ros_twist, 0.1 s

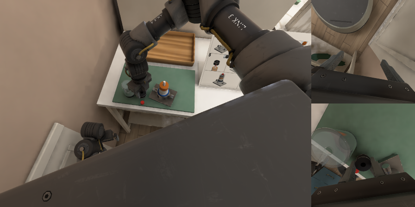R 460 -88 844, 0 0 -100, 44 -90 0, 42. L 336 186 665, -4 5 -100, 16 99 4, 110. Camera 108 -23 1439, 40 -16 -90, -38 -93 0

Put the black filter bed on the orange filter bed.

right_twist: {linear: {x: -0.016, y: -0.038, z: 0.206}, angular: {x: 0.01, y: -0.02, z: 0.33}}
right_gripper: {position: 0.033}
left_twist: {linear: {x: 0.000, y: 0.000, z: 0.000}, angular: {x: 0.00, y: 0.00, z: 0.00}}
left_gripper: {position: 0.110}
